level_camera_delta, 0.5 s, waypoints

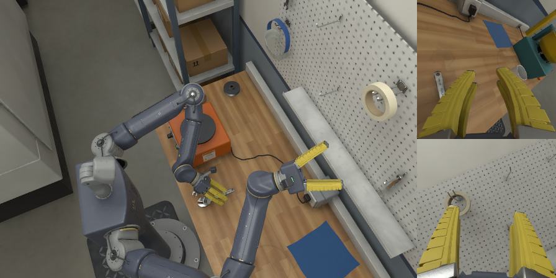R 303 964 426, 90 -41 13, 34 50 -80, 99. L -40 1576 543, 76 54 -36, 6 -61 -79, 42. Camera 1739, -6 88 48, 100 7 0

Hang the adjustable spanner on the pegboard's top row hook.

R500500500500500500499 L458565543552479540499
